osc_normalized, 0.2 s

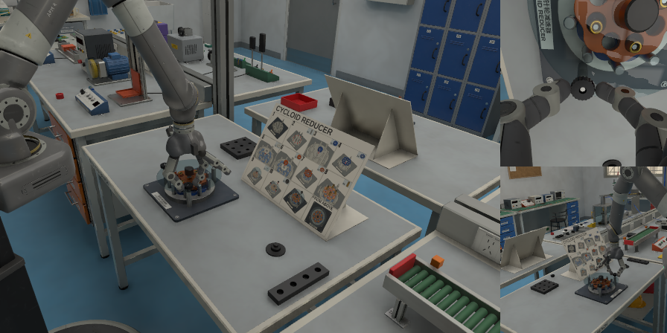R 433 -206 100, 0 0 -100, 91 -43 1, 28, tips 0 -27 176, 30 121 160, 0 24 178, -30 124 157. Base. Camera -371 -853 722, 77 41 -48, 48 -88 2

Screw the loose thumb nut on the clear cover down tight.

[0.004, -0.001, -0.001, -0.001, -0.001, 0.498, 0.85, 0.000, 0.022, -0.012, 0.000, -0.021, 0.014, 0.000, -0.043, -0.019, 0.000, -0.038, 0.032, 0.000, 0.000, 0.000]
